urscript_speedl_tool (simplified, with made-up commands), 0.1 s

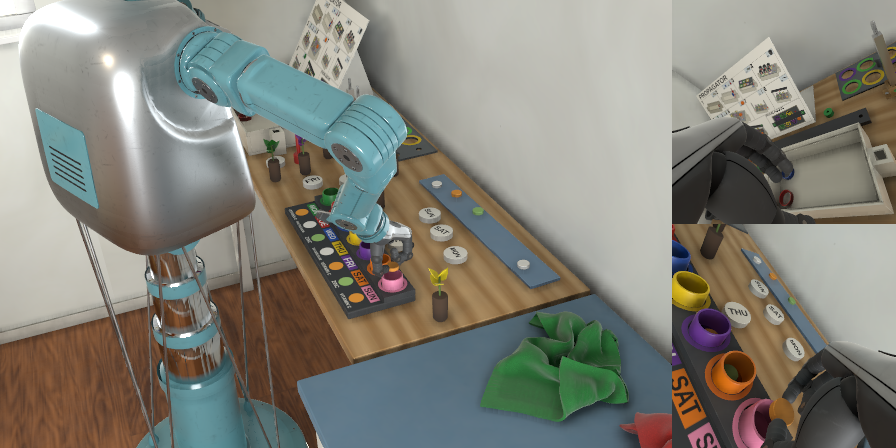R 40 922 1327, 0 100 0, 75 0 66, 10, tips 17 28 106, 18 64 108, 7 43 69. L -353 740 2036, 0 100 0, -66 0 -75, 47, tips 15 -16 125, 21 -78 126, 4 -78 126. Base. Camera 983, -4 52 85, 100 8 0

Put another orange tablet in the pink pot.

right: speedl(in_tool([-0.001, -0.002, 0.004, 0.00, 0.00, 0.00]), a=5)
right: rq_move(236)
right: set_thumb([0.000, 0.000, 0.000])
right: set_index([0.000, 0.000, 0.000])
right: set_middle([0.000, 0.000, 0.000])
left: speedl(in_tool([0.000, 0.000, 0.000, 0.00, 0.00, 0.00]), a=5)
left: rq_move(130)
left: set_thumb([0.000, 0.000, 0.000])
left: set_index([0.000, 0.000, 0.000])
left: set_middle([0.000, 0.000, 0.000])
set_base([0.000, 0.000, 0.00])
